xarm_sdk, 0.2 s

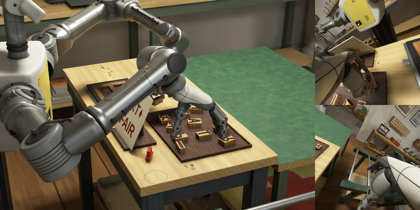R 560 -388 267, 0 0 -100, 100 0 0, 104, tips 9 -10 133, 25 112 135, 7 113 135, -11 113 131. L 507 222 83, -1 -3 -100, 66 75 -3, 29, tips 13 -18 134, 17 -79 135, 7 -48 68, -11 -46 60. Base. Camera 355 -1580 928, 8 90 -44, 100 -9 0
right.set_servo_cartesian([559.8, -387.8, 267.0, -179.9, -0.1, 90.0])
right.set_gripper_position(850)
right.move_thumb(8.8, -10.0, 133.1)
right.move_index(24.9, 112.2, 134.9)
right.move_middle(6.5, 112.7, 135.3)
right.move_ring(-11.4, 113.1, 131.3)
left.set_servo_cartesian([506.9, 222.5, 82.7, -178.3, 0.8, 138.5])
left.set_gripper_position(237)
left.move_thumb(13.3, -18.5, 133.9)
left.move_index(16.5, -78.8, 135.5)
left.move_middle(6.7, -48.3, 67.8)
left.move_ring(-11.5, -46.4, 60.2)
base.move(0.0, 0.0, 0.0)

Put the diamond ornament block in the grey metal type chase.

right.set_servo_cartesian([559.7, -387.8, 266.9, -179.9, 0.0, 90.0])
left.set_servo_cartesian([476.5, 284.1, 82.1, -177.6, -0.1, 131.6])
left.set_gripper_position(111)
left.move_thumb(14.3, -39.5, 129.9)
left.move_index(18.7, -59.2, 131.0)
left.move_middle(6.7, -48.1, 68.1)
left.move_ring(-11.4, -45.8, 60.3)
